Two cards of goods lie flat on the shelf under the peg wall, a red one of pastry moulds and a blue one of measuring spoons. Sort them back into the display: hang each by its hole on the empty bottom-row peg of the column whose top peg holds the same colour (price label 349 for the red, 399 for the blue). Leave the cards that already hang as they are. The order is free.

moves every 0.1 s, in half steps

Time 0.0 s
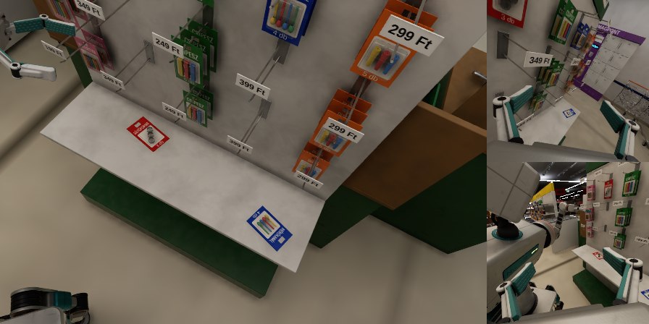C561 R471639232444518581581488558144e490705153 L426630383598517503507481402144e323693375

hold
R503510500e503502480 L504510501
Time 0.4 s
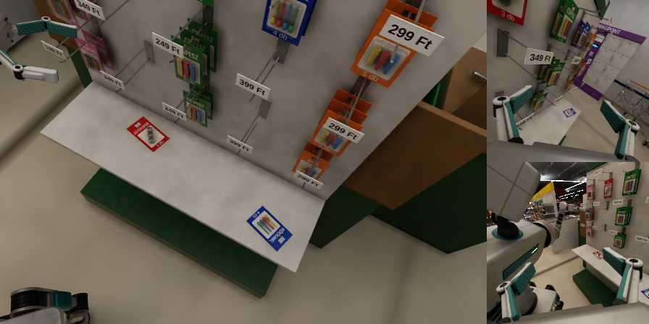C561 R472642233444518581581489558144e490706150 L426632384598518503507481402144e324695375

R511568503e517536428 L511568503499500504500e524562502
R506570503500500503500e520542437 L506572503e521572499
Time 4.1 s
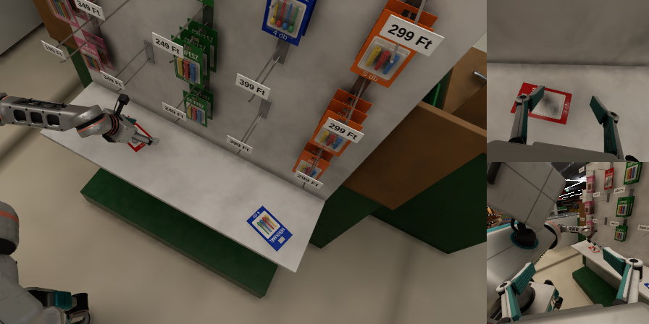C561 R471658232445518581581489558144e499716133 L444747414536582545578500437105e336696386

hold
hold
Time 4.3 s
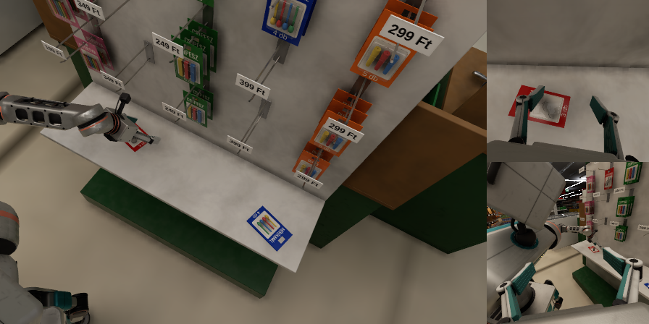C561 R471658232445518581581489558144e499716133 L444747414536582545578500438105e336696386

hold
L468502498501502499500
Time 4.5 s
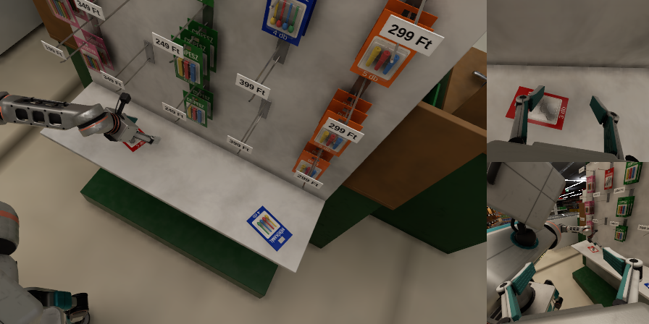C561 R471658232445518581581489558144e499716133 L444747414536582545578500438105e336696386

L436506497501504499500
L414522500501506499500
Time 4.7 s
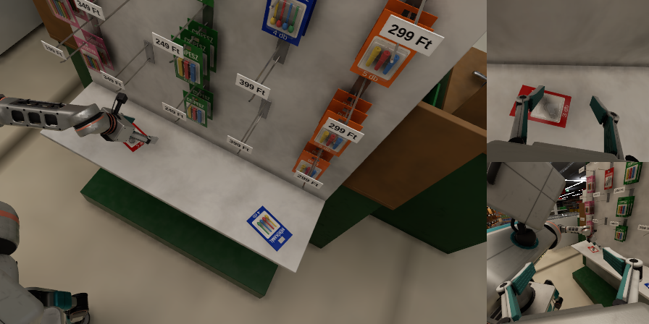C561 R471658232444518581581489558144e499716133 L440747414537582545578500437105e332699383

L421534504503508497500
L448542509
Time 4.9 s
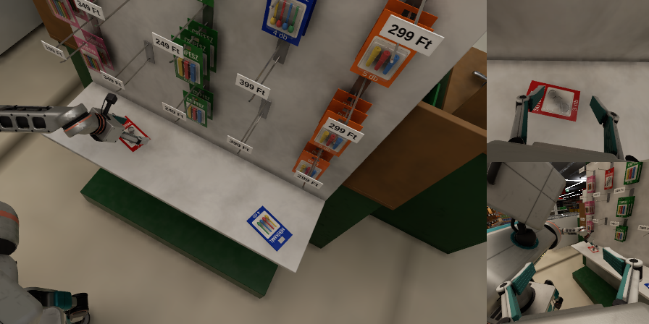C561 R471658232444518581581489558144e499716133 L433749414538581544576500435105e325705376

L476540509
L496526510
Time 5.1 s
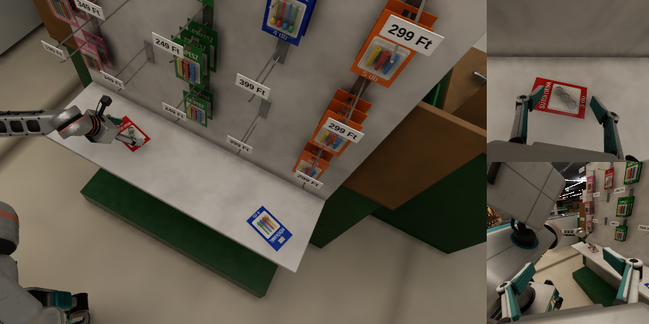C561 R471658232444518581581489558144e499716133 L430753415539580544575499434105e321707373

hold
hold
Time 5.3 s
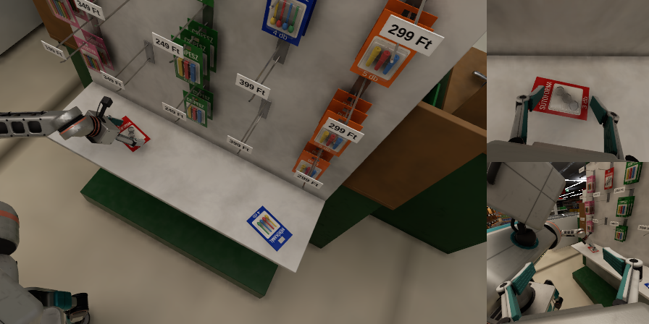C561 R471658232444518581581489558144e499716133 L430754416539580544575500434105e321708373

L500500500500500500462
R500500500
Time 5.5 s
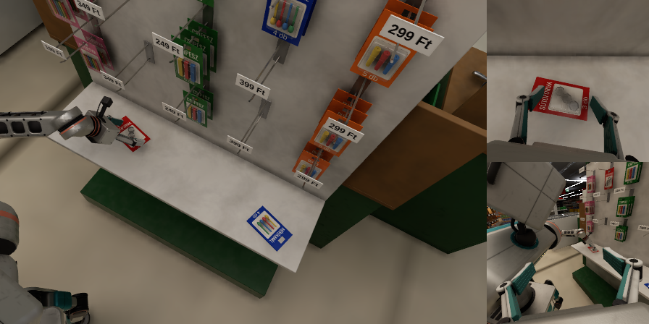C561 R471658232444518581581489558144e499716133 L430754416539580545575500434105e321708373

hold
hold
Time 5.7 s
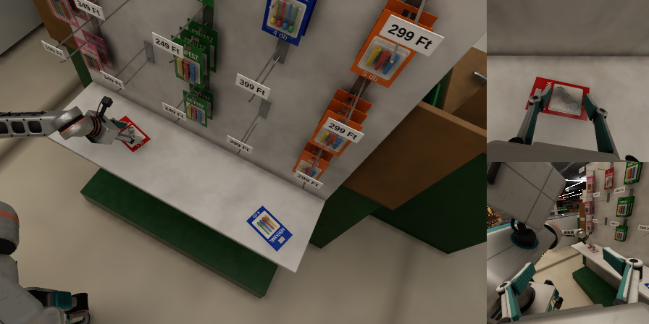C561 R471658232444518581581489558144e499716133 L430754416539580545575500434069e321708373

hold
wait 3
L492482497
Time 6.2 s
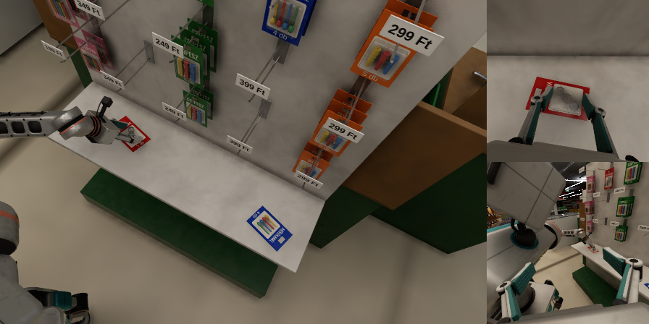C561 R471658232444518581581489558144e499716133 L430754416539580544575500434069e321708373

L485464495503504500500
L479444493511520497500
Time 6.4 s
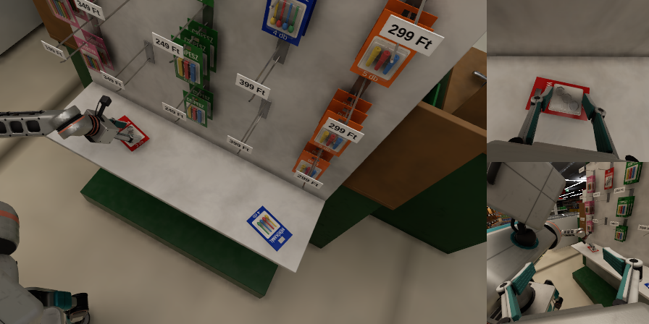C561 R471658232444518581581489558144e499716133 L429752415540580545575500434069e320708372

L479438490523536495500
L479442490531550492500
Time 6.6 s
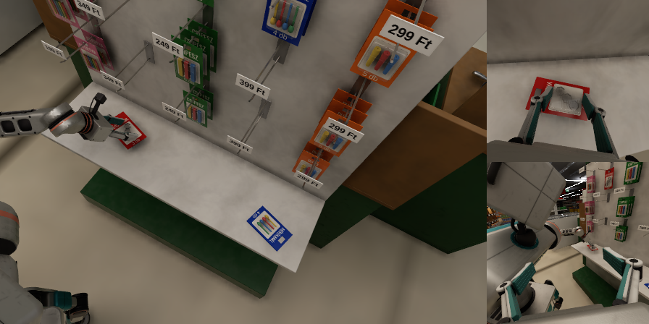C561 R471658232444518581581489558144e499716133 L427747414544578545569502428069e316709368

L483446488538556491500
L487452490541558491500e441512421
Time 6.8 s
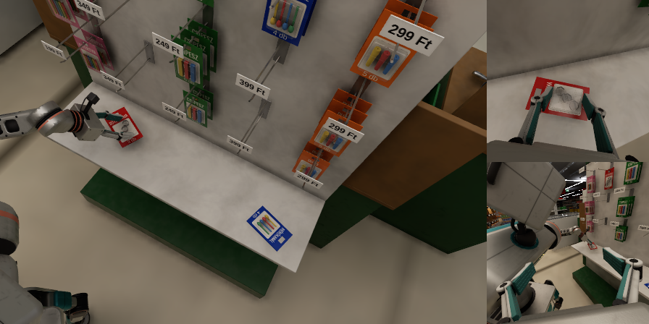C561 R471658232444518581581489558144e499716133 L426742413553572545557509418069e311711362

L492456489543556492500e448506428
L493456487545556492500e450500431
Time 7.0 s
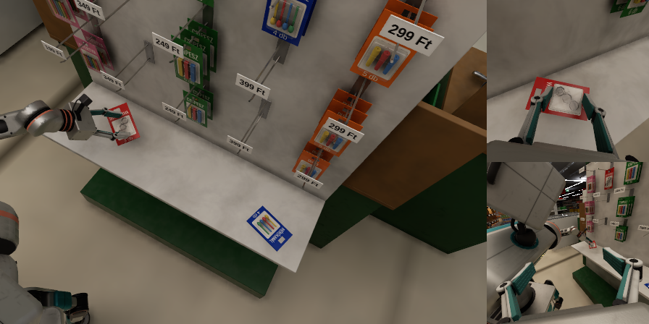C561 R471658232444518581581489558144e499716133 L425739413562565543543518411069e306711355

L493456484548554492500e457498436
L495454483550550491500e460494441
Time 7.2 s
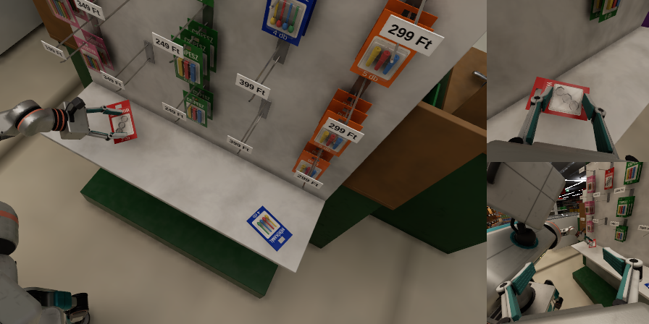C561 R471658232444518581581489558144e499716133 L424735411570558541529530409069e303711350

L497454483552548491500
L499454482555544491500
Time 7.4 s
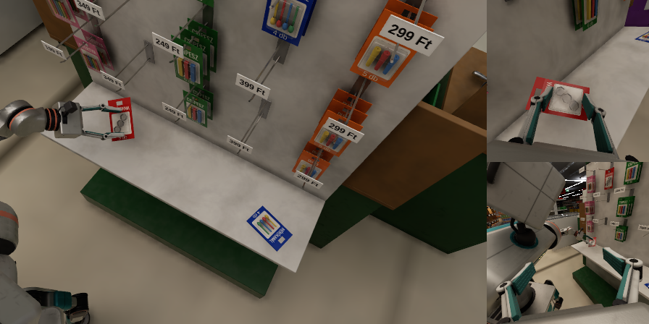C561 R471658232444518581581489558144e499716133 L424731410577551538517542411069e300710345

L500454480558540491500
L502454479561536491500
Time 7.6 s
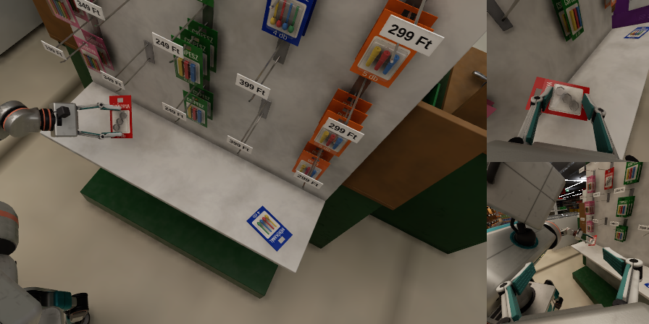C561 R471658232444518581581489558144e499716133 L424727408583542536507556418069e297709342

L503452477564532491500
L505452476565528493500
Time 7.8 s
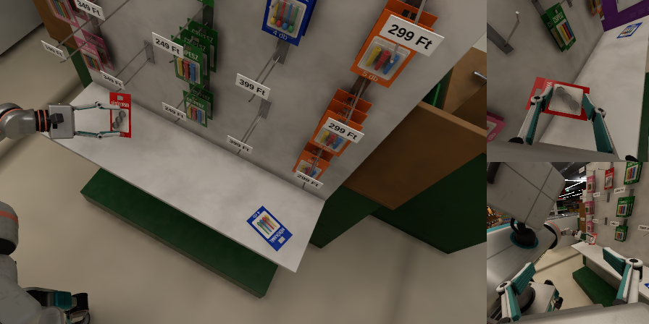C561 R471658232444518581581489558144e499716133 L424723406587534535501570429069e296709339

L508452473567526491500
L509450472568522493500
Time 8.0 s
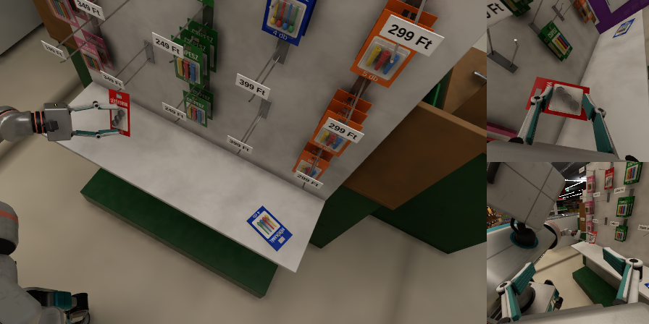C561 R471658232444518581581489558144e499716133 L425719404591525534498582443069e295710336

L512450472569518491500
L512448469571514493500
